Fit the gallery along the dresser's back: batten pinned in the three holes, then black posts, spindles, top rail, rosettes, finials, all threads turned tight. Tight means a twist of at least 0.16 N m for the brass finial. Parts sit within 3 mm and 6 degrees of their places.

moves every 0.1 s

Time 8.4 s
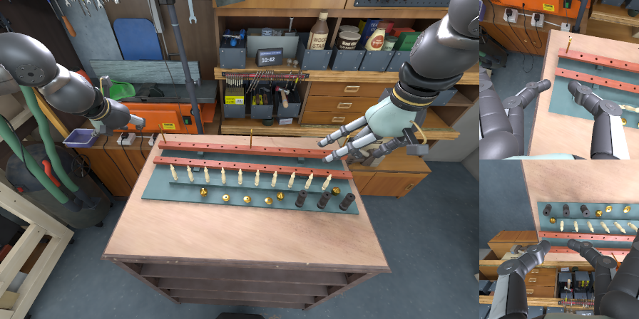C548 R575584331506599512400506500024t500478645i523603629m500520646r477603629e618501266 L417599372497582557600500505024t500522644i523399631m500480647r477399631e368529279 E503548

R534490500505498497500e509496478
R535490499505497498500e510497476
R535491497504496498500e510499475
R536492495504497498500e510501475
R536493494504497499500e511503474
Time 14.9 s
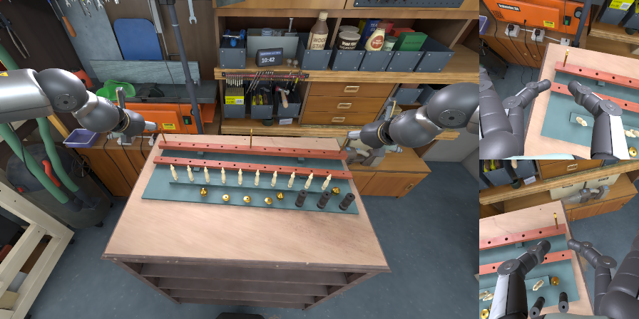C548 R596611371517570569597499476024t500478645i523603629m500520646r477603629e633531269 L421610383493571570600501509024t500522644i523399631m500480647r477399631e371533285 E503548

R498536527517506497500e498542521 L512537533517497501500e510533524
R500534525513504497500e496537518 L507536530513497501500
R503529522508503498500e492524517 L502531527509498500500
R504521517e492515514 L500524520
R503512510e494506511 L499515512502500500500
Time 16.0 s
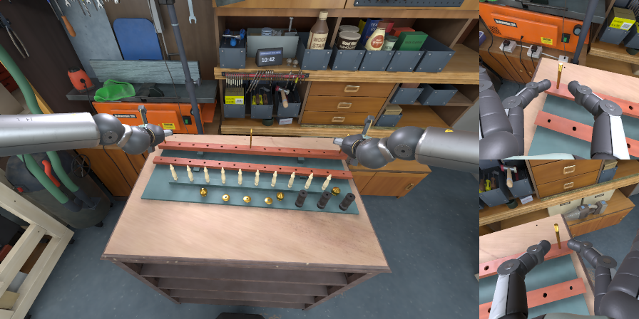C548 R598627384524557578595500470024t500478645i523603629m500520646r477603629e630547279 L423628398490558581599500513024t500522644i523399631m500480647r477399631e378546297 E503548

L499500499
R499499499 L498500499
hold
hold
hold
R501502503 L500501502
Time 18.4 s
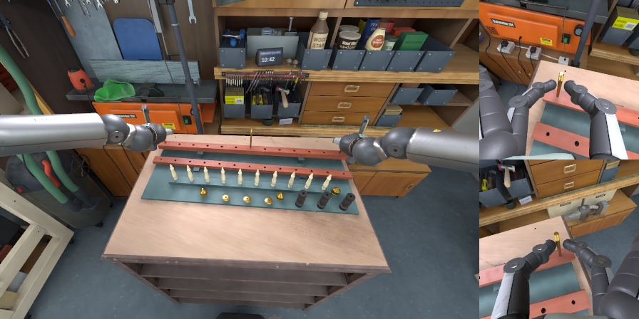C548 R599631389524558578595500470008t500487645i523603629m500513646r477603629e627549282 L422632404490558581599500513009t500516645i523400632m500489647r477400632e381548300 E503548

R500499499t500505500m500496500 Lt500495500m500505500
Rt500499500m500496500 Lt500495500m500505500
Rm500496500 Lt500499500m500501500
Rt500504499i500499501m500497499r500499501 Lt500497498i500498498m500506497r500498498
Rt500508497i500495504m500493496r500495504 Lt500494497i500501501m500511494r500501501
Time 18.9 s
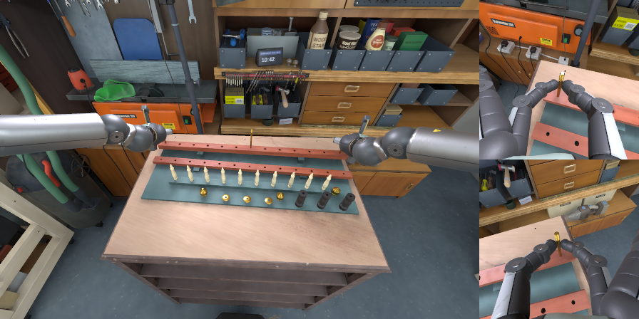C548 R599631389524557578595500470003t500488645i523603629m500509647r477603629e627549282 L422632404490558581599500513003t500513645i523400632m500492647r477400632e381548300 E503548

Rt500509496i500494505m500491495r500494505 Lt500493497i500505504r500505504
Rt500508497i500494505m500490496r500494505 Lt500493497i500507505m500511495r500507505
Ri500494505r500494505 Li500507505m500510496r500507505
Ri500494505m500490496r500494505 Li500507505r500507505
Ri500493505r500493505 Li500507504r500507504
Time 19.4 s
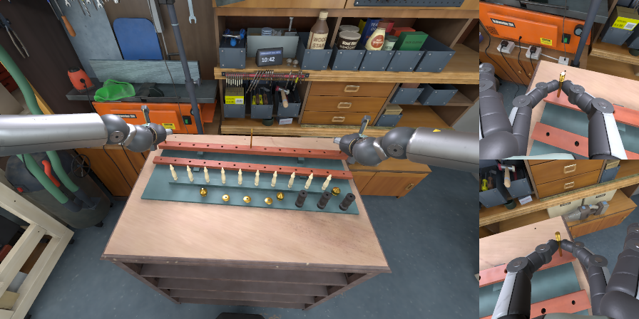C548 R599631389524558578595500470001t500490645i523594636m500509646r477594636e627549282 L422632404490558581599500513001t500512645i523409638m500493646r477409638e381548300 E503548

Ri500493504r500493504 Li500507504r500506504
hold
Ri500495503r500495503 Li500506503r500505502
Ri500493504r500493504 Lr500502501
Li500505502r500502501
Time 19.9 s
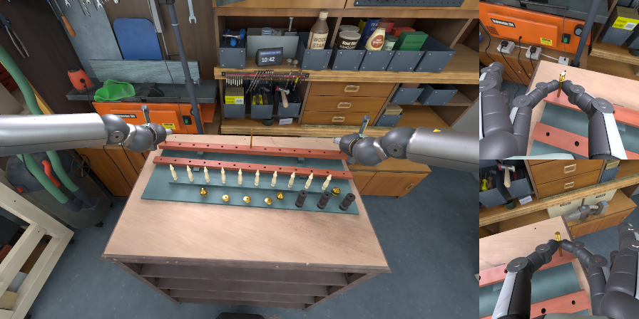C548 R599631389524558578595500470001t500490645i523585642m500509646r477585642e627549282 L422632404490558581599500513001t500512645i523418643m500493646r477417643e381548300 E503548

R500498499 Li500504502r500504502
L500498499r500503501
R500497499i500498501r500498501 L500497499
R500496499 L500496499r500502501
R500494498 L499494498
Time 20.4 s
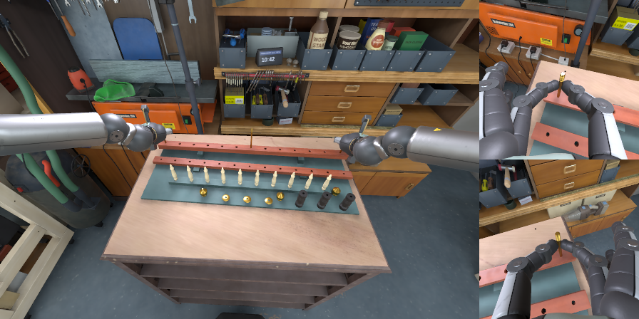C548 R599631389524558578595500470001t500490645i523580644m500509646r477580644e627548282 L422631404490558581599500513001t500512645i523422645m500493647r477420644e381548300 E503548

R500494498 L499493498
hold
hold
hold
R500495501 L500495500
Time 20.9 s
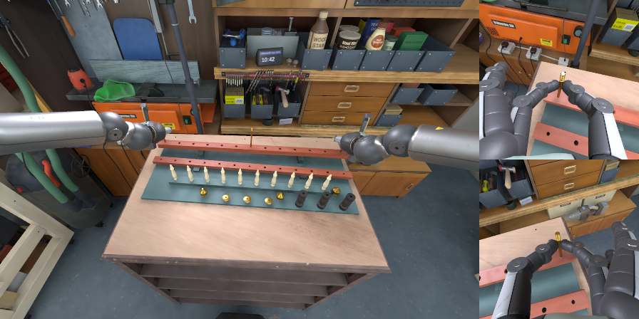C548 R599629389524558578595500470001t500490645i523580645m500509646r477580645e627548282 L422630404490558581599500513001t500512645i523422645m500494646r477422645e380547300 E503548

R499492504 L499492502
R498493509501499500500 L498493507
R497496515 L497497512
R497498520 L497499517501499500500
R496499525500499500500 L497499520
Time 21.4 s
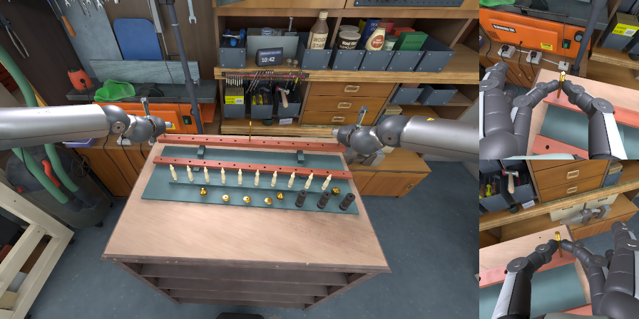C548 R598628398523557579596500471001t500490645i523580645m500509646r477580645e624548286 L421628411489557581599500514001t500512645i523422645m500494647r477422645e383547302 E503548

R496499528 L496499522500499500500
R495498530 L495498524500499499500
R495498529500499500500 L496498523
R496498527 L496499521501499500500
R496497524501499500500 L497499519
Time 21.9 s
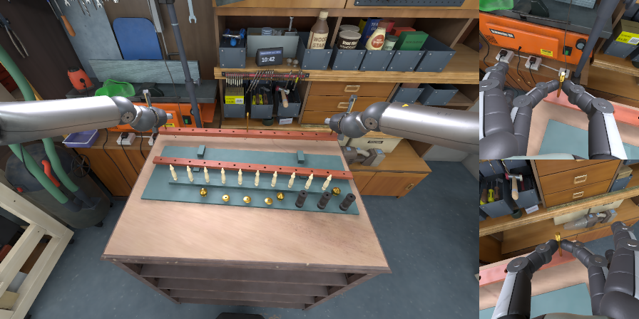C548 R596628414522557579596500473001t500490645i523580645m500509646r477580645e614550296 L419629424488557581599499515001t500512645i523422645m500493647r477422645e390550307 E503548

R497499520501499500500 L498500515500499500500
R498502514 L499503509500499500500
R498505509 L499505504
R499507503 L500506500
R499507499500499500500 L500506498
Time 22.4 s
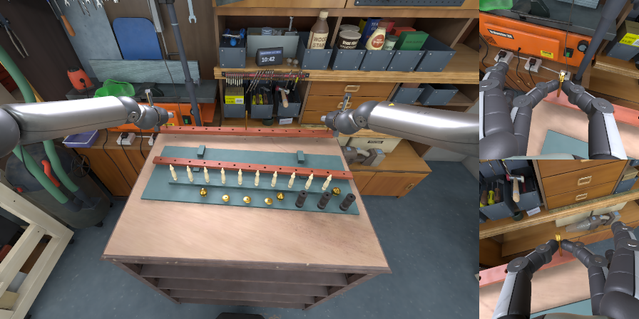C548 R596631421521557579597500474001t500490645i523580645m500509646r477580645e608553300 L418632429487558581599499516001t500512645i523422645m500493647r477422645e395552310 E503548

R500506498 L501506498
R500504498 L501504498
R499502498
R499500498
hold
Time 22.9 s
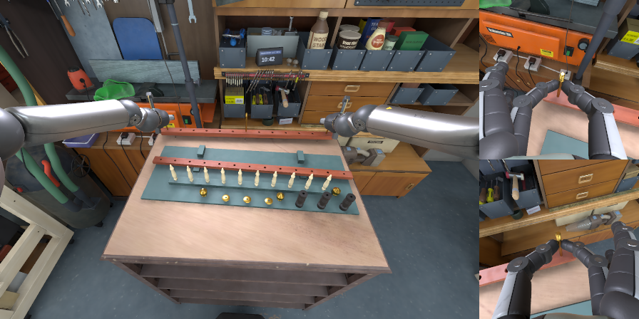C548 R595633421521557579597500474001t500491645i523580645m500509646r477580645e608554301 L418634429487558581599499516001t500512645i523422645m500493647r477422645e396554311 E503548

hold
L500499498
R499499498
R499500497 L499500497
R499500497
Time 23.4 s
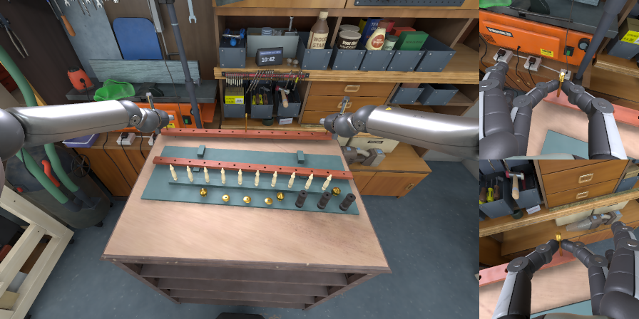C548 R595634421521557579597500474001t500491645i523580645m500509646r477580645e608555301 L417635429487558581599499516001t500512645i523422645m500493647r477422645e395554311 E503548

hold
R499498498
hold
hold
hold
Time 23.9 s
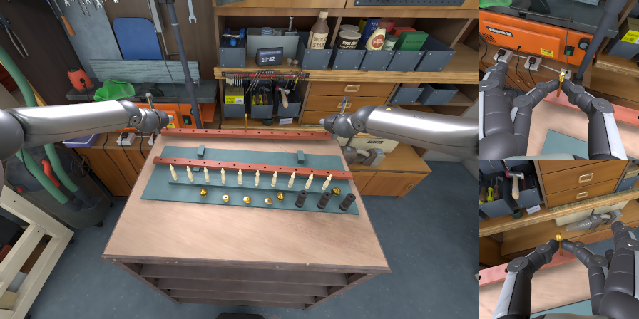C548 R595634421521557579597500474001t500491645i523580645m500509646r477580645e608555301 L417635428487558581599499516001t500512645i523422645m500493647r477422645e395554311 E503548

R500500498 L501500498
R500502498 L501502498
R500504498 L501503498
R500504498 L500503499
R500503498 L500503499
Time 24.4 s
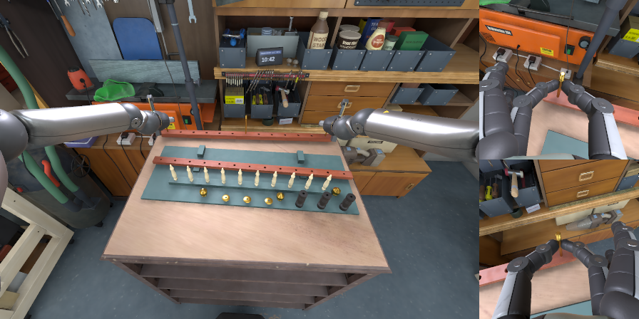C548 R595636421521557579597500475001t500491645i523580645m500509646r477580645e607556301 L417637429487558581599499516001t500512645i523422645m500493647r477422645e396555311 E503548

R500503498 L501503498
R500503498 L501503498
R500503498 L501503498
R500503498 L500503498
R500503498 L500503498
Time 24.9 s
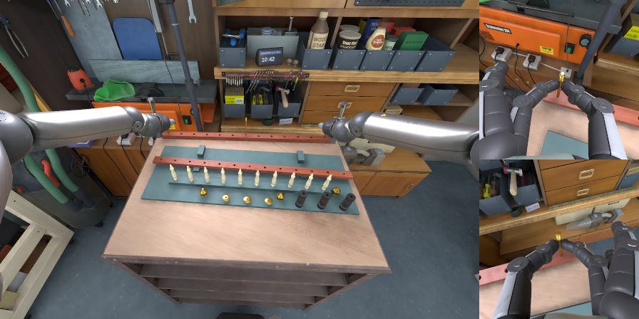C548 R595639421521557579597500474001t500491645i523580645m500509646r477580645e607557301 L417640429487558581599499516001t500512645i523422645m500493647r477422645e397557311 E503548

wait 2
Rt500503499m500495498 Lt500497499m500506498
Rt500501500m500499500 Lt500499500m500501500
Rt500499500m500501500 Lt500501500m500499500
hold
R500500499t500499500m500501500 Lt500501500m500499500
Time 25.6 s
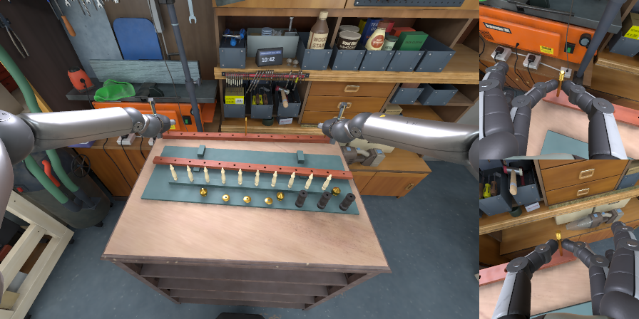C548 R595639421521557579597500475004t500490645i523580645m500511647r477580645e606558302 L417640429487558581599499516004t500513645i523422645m500491647r477422645e397557312 E503548

Rt500498500 L500499499t500502500
Rt500494500i500501499m500505500r500501499 Lt500506500i500498499m500495499r500498499
Rt500491500i500512493m500508500r500512493 Lt500509500i500487493m500489499r500487493
Rt500489500i500516490m500510500r500516490 Lt500511500i500484491m500488499r500486492
Rt500488500i500515490m500511500r500515490 Lt500512500i500485491m500488500r500487491
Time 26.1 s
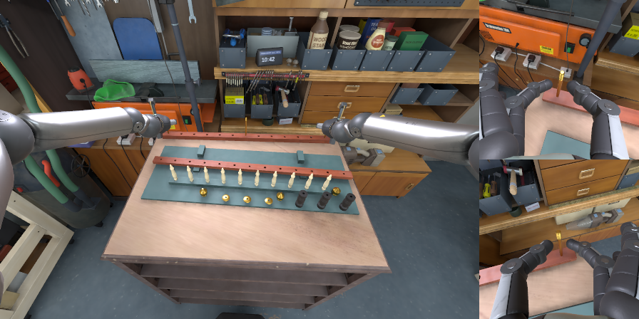C548 R595639421521557579597500474022t500480645i523591638m500520647r477591638e606558302 L418640429487558581599499516024t500522645i523409639m500481646r477410639e397557312 E503548

Rt500487500i500512491m500511500r500512491 Lt500512500i500488491m500489500r500489492
Ri500508494r500508493 Li500491493m500492500r500490492
Ri500506496r500506496 Lt500504500i500496497r500492494
Li500496496
Ri500501499 Lt500499500i500497497
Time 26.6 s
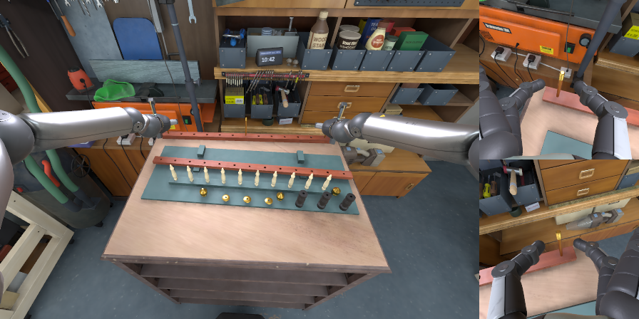C548 R595639421521557579597500474042t500469645i523602630m500529647r477602629e606558302 L417640429487558581599499516042t500531645i523400631m500471646r477397629e397557312 E503548

hold
Ri500502498
hold
R500497497 L500494496
R499496494 L501487492
R498493490 L503476487
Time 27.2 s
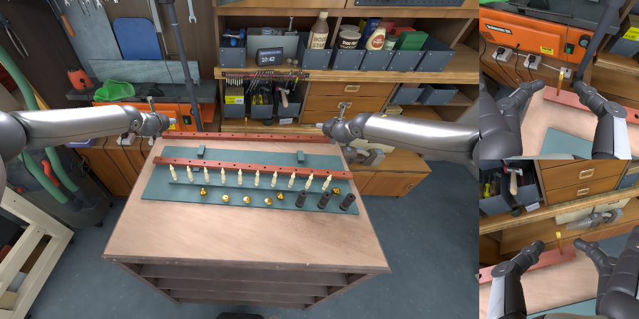C548 R595638419521557579597500474042t500469645i523601631m500529647r477602629e607557301 L418637427487558581599499516042t500531645i523398629m500471646r477397629e395555310 E503548

R497490486 L505467480
R496489481 L514468474500501500500
R497490476 L529480470499503500500e495484496
R497492472 L541493469499504500500
R498496470499500501500 L545498469499504500500
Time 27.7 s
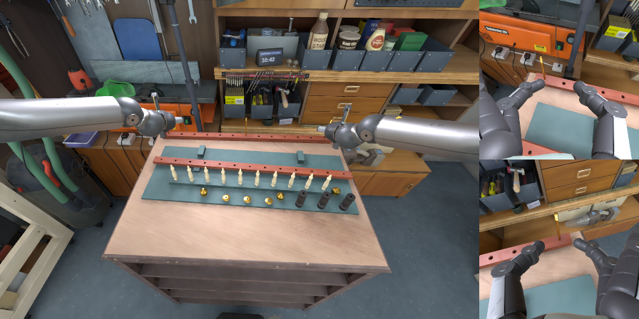C548 R593634408521557579597500474042t500469645i523601631m500529647r477602629e615553296 L432626413491558581599499512042t500531645i523398629m500471646r477397629e389547307 E503548

R499498469e514493487 L545500469499505500500
R498497469 L544499470499505500500
R497497468499500500500 L544500469499504500500
R497498468 L543500469499504500500
R498497468 L545499468499505500500
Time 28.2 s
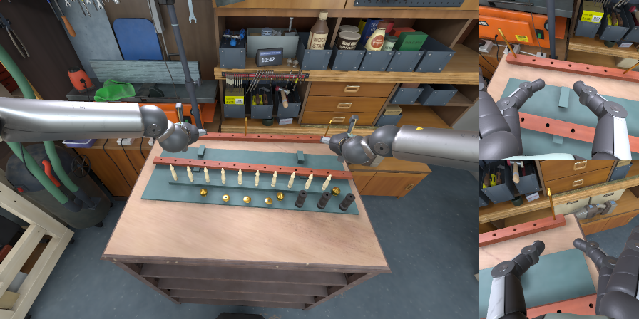C548 R591633391521558578597500474042t500469645i523601631m500529647r477602629e623550287 L456626396498559581600500503042t500531645i523398629m500471646r477397629e394546310 E503548

R498497469499500500500 L544499469500505500500
R498498468 L545500468500505500500
R498498468 L544500468499504500500e529502514
R497498468499500501500 L543499469499504500500
R497497469 L544499470499505500500
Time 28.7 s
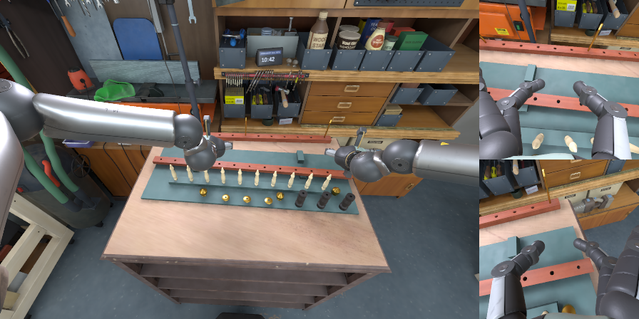C548 R590632374520560578597501475042t500469645i523601631m500529647r477602629e630549278 L480626380505560580600500494042t500531645i523398629m500471646r477397629e406547317 E503548

R497497469e511505483 L544500469499505500500
R497498468499500500500e510507481 L543500468499504500500
R497498468 L543499468499504500500
R498498468 L543499468499504500500e549499509
R497498468499500500500 L544499468500505500500e559483507
